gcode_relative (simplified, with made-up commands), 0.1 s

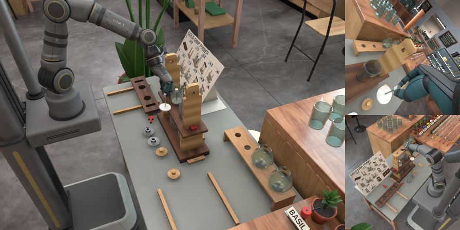R 439 -165 311, -9 -2 -100, 31 -95 -1, 2, tips 13 30 104, 13 51 105, 6 38 53. Base. Camera 173 -1024 1011, 24 70 -67, 94 -34 -3

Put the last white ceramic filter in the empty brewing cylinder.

G91 G1 X19.2 Y0.3 Z8.0 A0.4 B-0.9 C2.3 S0.0
